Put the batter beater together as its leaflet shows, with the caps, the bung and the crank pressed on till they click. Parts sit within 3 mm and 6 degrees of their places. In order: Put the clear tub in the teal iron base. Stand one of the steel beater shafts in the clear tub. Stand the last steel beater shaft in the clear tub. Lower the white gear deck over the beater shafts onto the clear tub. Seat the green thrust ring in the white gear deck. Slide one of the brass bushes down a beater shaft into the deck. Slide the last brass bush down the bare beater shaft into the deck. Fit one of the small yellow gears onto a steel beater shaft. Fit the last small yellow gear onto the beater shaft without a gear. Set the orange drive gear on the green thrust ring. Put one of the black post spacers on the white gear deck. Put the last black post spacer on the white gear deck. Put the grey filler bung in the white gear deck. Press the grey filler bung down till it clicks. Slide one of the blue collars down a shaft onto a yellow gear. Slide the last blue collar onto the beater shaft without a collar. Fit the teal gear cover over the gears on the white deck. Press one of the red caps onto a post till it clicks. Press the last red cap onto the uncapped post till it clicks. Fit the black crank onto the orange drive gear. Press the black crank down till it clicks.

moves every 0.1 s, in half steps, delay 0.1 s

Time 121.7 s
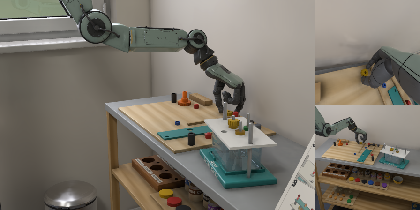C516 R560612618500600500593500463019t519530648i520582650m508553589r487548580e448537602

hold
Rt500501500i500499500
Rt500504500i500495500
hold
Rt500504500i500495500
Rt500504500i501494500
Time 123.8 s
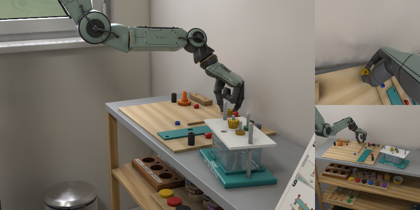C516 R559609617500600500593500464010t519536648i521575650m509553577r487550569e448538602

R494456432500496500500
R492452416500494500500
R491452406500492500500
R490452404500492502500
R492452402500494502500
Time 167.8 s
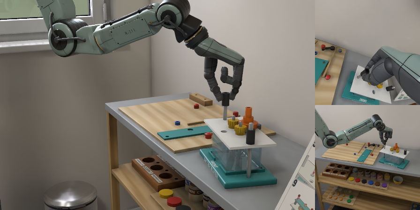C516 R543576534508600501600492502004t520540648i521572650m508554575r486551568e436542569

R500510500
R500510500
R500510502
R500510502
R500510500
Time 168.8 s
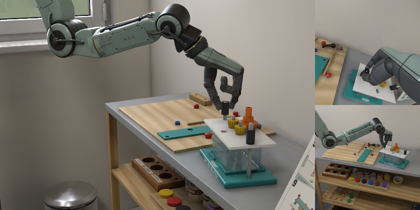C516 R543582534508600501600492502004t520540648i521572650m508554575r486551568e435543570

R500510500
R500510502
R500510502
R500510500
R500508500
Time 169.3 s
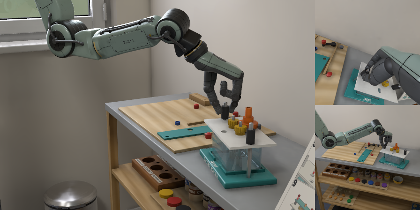C516 R543585534508600501600492502004t520540648i521572650m508554575r486551568e434543570

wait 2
R498500500
hold
Rt501506499i501494499
Rt500499500i500499500
Ri500501500
Rt500499500
Ri500501500
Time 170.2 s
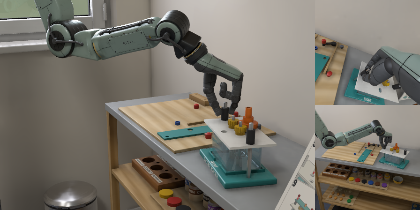C516 R543586534508600501600492502008t519538648i521574650m508554575r486551568e434543570

Rt500499500
Rt500496500i499504500
Ri499504499
Rt500498500m500500502r500499502
Rt500499500i500501500r500498506
R500496500t501498500i500502500m500498508r500497508
R500486500t500498500m500498510r500498507
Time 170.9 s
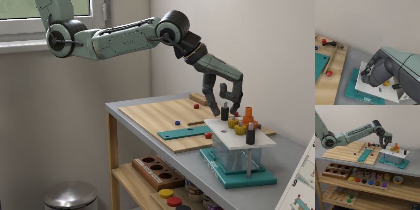C516 R543586534508600501600492502013t519534648i520579650m508554577r487549572e434543570

R502474504t500498500i500501500r500500506
R507460509m500501504
R516458518500498500500m500500503
R526470533498496502500r500500501
R538490550m499500502
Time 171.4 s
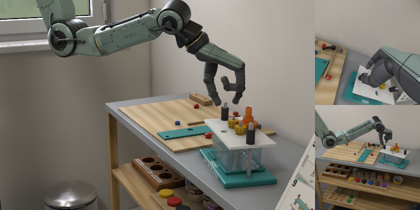C516 R545577537508600501600492503015t519532648i521580650m508552588r487549579e437542570

R550508564500496502500
R555522572500494502500
R558536576500494502500m500500501
R557544574498496502500
R555550572498496502500
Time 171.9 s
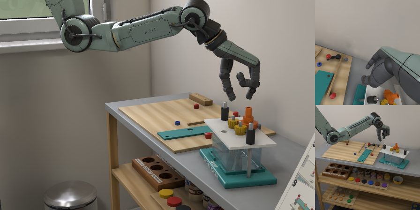C516 R560583556505600501600495507015t519532648i521580650m508552589r487549579e447538575

R553552570500496500500
R550554566500496500500
R543552557500496500500
R534546546500496500500
R524538531
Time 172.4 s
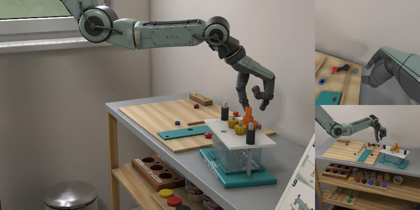C516 R573597574502600500599498511015t519532648i521580650m508552590r487549579e459531580

R512526517
R505514505
R502504502
hold
hold
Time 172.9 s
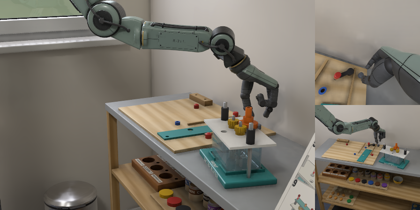C516 R576602577502600500599498512015t519532648i521580650m508552590r487549579e461530580

hold
hold
R500508500
R500516500
R500526500
R500534500
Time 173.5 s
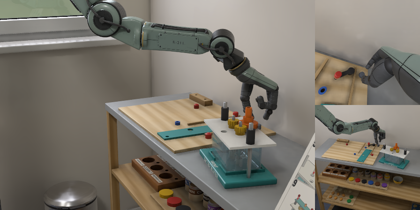C516 R576605577502600501599498512015t519532648i521580650m508552590r487549579e462529580

R498530500
R498520500
hold
R500502500
hold
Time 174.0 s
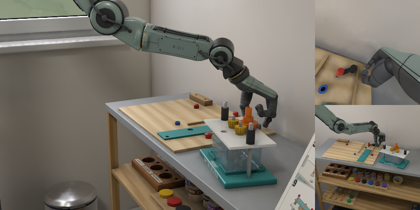C516 R576610577502600500599498512015t519532648i521580650m508552590r487549579e463528580

R500500500t500503500i500497500
Rt500504500i500496500
Rt500504500i500496500
Rt500504500i500496500
Rt500503500i500496500
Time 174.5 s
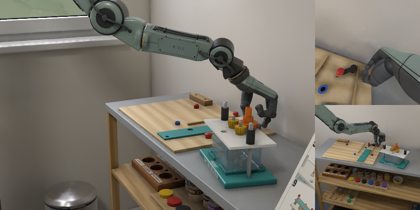C516 R576610577502600500599498512009t520537648i521576650m508552590r487549579e463528580

Rt500503500i501495500
Rt500501499i500498499
Rt501505498i501495498m500500498r500500498
Rt501510497i501492497m500499496r500500496
Ri501492498
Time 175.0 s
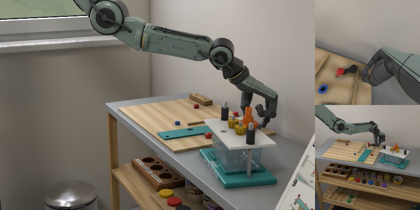C516 R576610577502600500599498512006t520538648i521574650m508552588r487549577e463528580

Rm500500496r500500496
Rm500500496r500500497
Rm500500496r500500497
Rm500500496r500501497
hold
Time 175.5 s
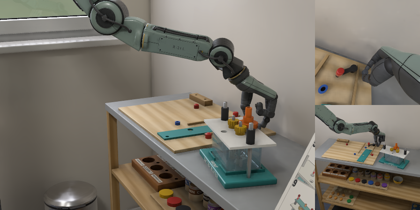C516 R576610577502600500599498512006t520538648i521574650m508552582r487549572e463528580

R500494500m500500496r500501497
R500486498
R495476491500506500500m500501497r500501497
R487466477500514500500
R479458464500524500500
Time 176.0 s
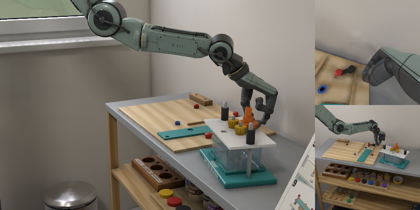C516 R574605575502600500600498507006t520538648i521574650m508553577r486551568e460531580

R474450453500530500500m500501499r500501499
R471450447500534500500
R469450445498536502500
R469452445498536502500
R471454443500538500500
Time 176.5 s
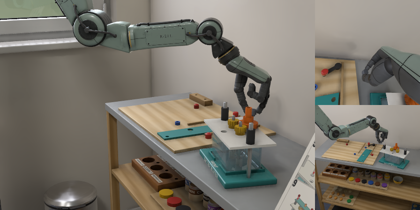C516 R566591561503600500597497475007t520538648i521574650m508554576r486552567e450537580

R471456443500538502500
R469458443498536502500
R469460443498536502500
R469464445498536502500
R471464443498538502500
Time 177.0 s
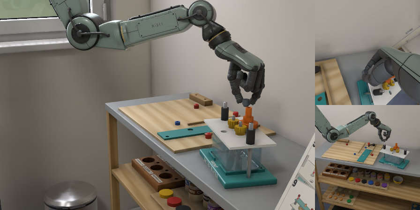C516 R558580545503600499582497443007t520538648i521574650m508554576r486552567e446539578

R471468443500538502500
R471470443500536500500
R469472443498536500500
R469476443498536502500
R471478445498536502500
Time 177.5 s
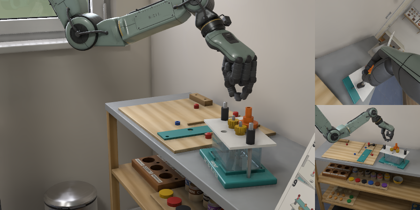C516 R549572530502600498558497419007t520538648i521574650m508554576r486552567e447538576

R471486443500538502500
R471494443500538502500
R471506447498534502500
R474518453498530502500
R479532464500524500500
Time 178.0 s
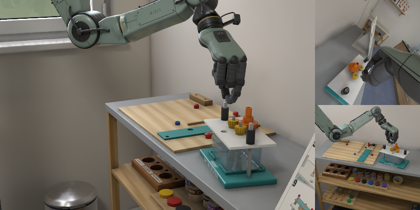C516 R541572515501600498528498404007t520538648i521574650m508554576r486552567e449536572

R487544475498518500500
R492546485498510500500
R497534492498504500500
R498520498
R498508502500500500500
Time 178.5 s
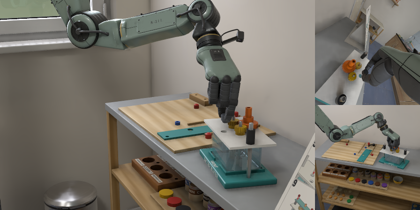C516 R539582511500600497519497402007t520538648i521574650m508554576r486552567e449537571

hold
hold
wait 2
R500502500
R500506500
R500508502
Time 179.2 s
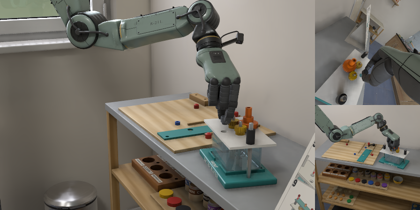C516 R539583511501600497519497402007t520538648i521574650m508554576r486552567e448537571

R498510502
R498510502
R500510500
R500510500
R500508500
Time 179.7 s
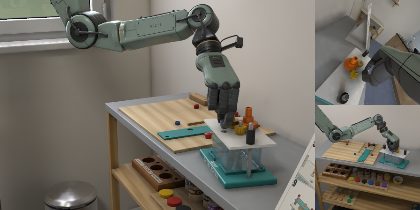C516 R539586511500600498519498402007t520538648i521574650m508554576r486552567e448537572

R500506500
R500504500
R500504500
R500506500
R500508500
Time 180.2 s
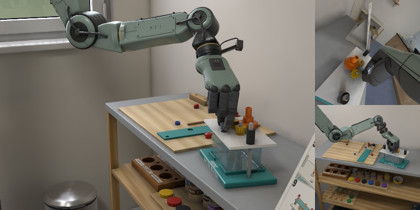C516 R539587511500600498519497402007t520538648i521574650m508554576r486552567e448537572

R500508500
hold
R500502500
hold
hold
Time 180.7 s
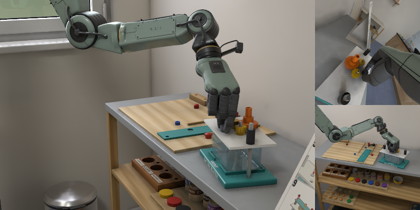C516 R539588511500600497519497402007t520538648i521574650m508554576r486552567e448537572

R500502500t501512497i502487496r500500501
R500504500t503525491i505474490m500500502r500499502
R500506500t505540482i508461480
R500510502t506541480i508460478m500500501
R500514502t507542480i507459478m500500499r500501499
R498518500m500500498
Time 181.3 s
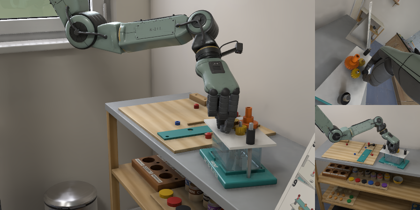C516 R539589511501600497519497402004t517540647i521572649m508554578r486551569e448537572

R498522500i508460479
R498526500t509541480
R498528500t508541480
R498526500
R498514500
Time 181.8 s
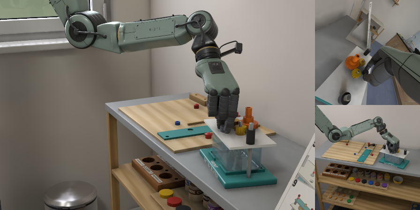C516 R539589511502600497519497402004t517540647i522573649m508554576r486552568e448537571

R498502500
R500500500
hold
hold
Rt506532487i505468486
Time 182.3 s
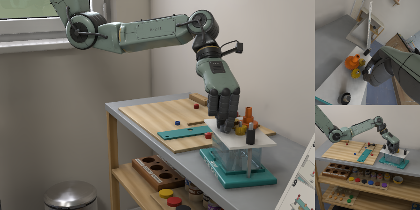C516 R539589511501600498519497402004t517540647i522572649m508554576r486552568e448537572

Rt502511497i502489497
Rt500499500i499500500
Ri499500500
Rt501500500i499500500
Rt501500500i500500499
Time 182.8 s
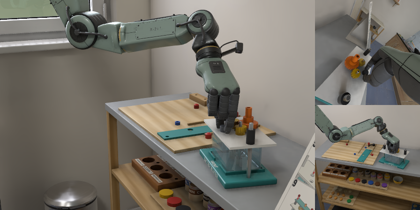C516 R539589511501600497519497402008t516537648i522574650m508554576r486552568e448537572

Rt501498499i500502499
Rt501495500i499505500m500499503r500499503
Rt503494500i499507500m500500505r500497507
Rt503494501i499504500m500500507r500497508
R500498502t503496501i499501500m500499509r500499507
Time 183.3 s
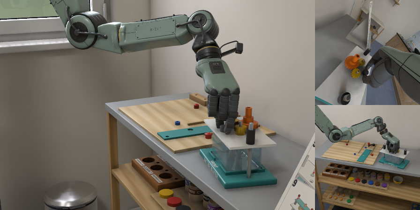C516 R539589511500600498519498402015t518533647i521581650m508553580r487549573e448537572

R500492502t502497502i500498501m500499507r500500505
R500486500t501500501m500499504r500500503
R500482500502500500500t499502500i500499500m500500503
R498480502506500501500t499503500i500497500r500500501
R498484502510500503500t499506500i500494500
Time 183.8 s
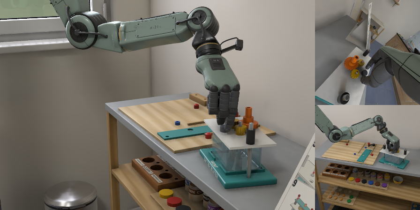C516 R539586512501600499519499402016t520531649i521580650m508552589r487549579e448537571

R500488502512500503500
R500496504512500503500t500506500i501493500
R498502502t500505500i501493500
R498506500502500502500t500505500i501493500
R500510500t500505500i501493500
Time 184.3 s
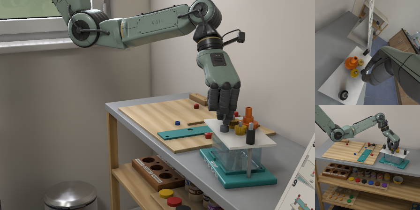C516 R539584513499600507519507402003t520539649i522570651m508552589r487549580e450535569

R500512500t500506500i501493500
R498516502t500506500
R498520502t500506499
R499524504
R497526506502500502500t501511496i502489496m500500499r500500499
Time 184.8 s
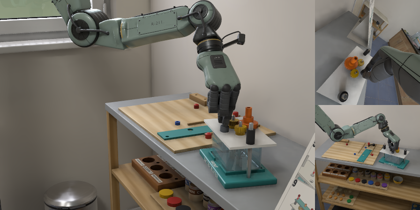C516 R539585512499600507519507402000t520546649i523562650m508552589r487549580e450535569

R497530506t500506498i500495498m500499496r500500496
Rt500504499i500496499
R497528508t500503499m500500496r500500496
R497516508t500503499i501497499m500500497r500500497
R497502508m500501497r500501497
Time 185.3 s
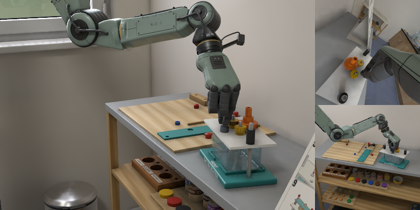C516 R539585512500600506519506402000t519547649i522562650m508552585r487549575e450535569

R499494506m500501498
R500488504
R500486502
R498494500i500497499
hold
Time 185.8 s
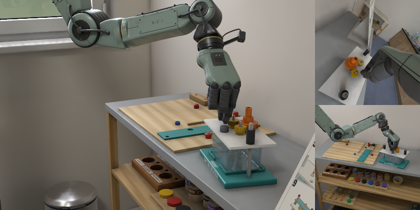C516 R539583513499600508519508402000t519547648i523562650m508553582r487550573e450535569

Rt500502499
R502498500
R500490500t500498499i500502500m500500502r500499502
R500478504500498500500t500492500i499510501m500500505r500499505
R501464512500494500500t500488500i498516500m500500507r500499506
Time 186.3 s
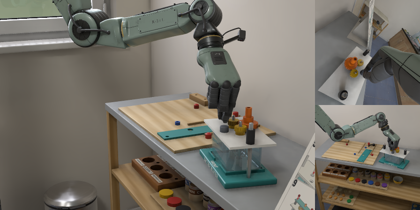C516 R539582513498600508519508402000t519546648i522563650m508552583r487549574e450535569

R503452522498488500500t500489501r500500505
R504456536498478502500
R508466547499472504500t500498500r500500501
R509480557497468504500
R510492561496464502500
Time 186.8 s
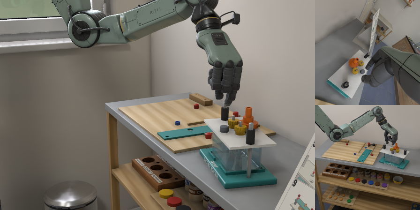C516 R540571522496600505537506407012t519534648i521578650m508553590r487549580e449537573

R510502563496462500500
R510508561496464500500
R510512563496464502500
R510516563496464502500
R510520561496464500500
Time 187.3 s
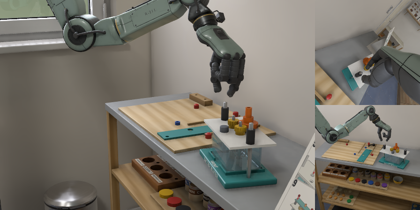C516 R543573539493600498567504426012t519534648i521578650m508553590r487549580e443541579

R510522563498462500500
R508524564498462500500
R508526564496464499500
R508528562496464499500
R510528561498464498500
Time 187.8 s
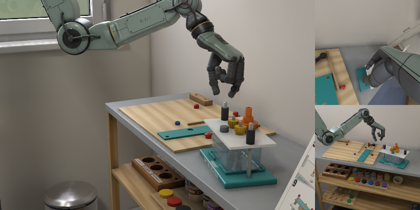C516 R545579556494599491589501453012t519534648i521578650m508553590r487549580e437544584

R508530562498464498500
R508532564498462496500
R508534564498462496500
R508536562496464499500
R508536562498464496500
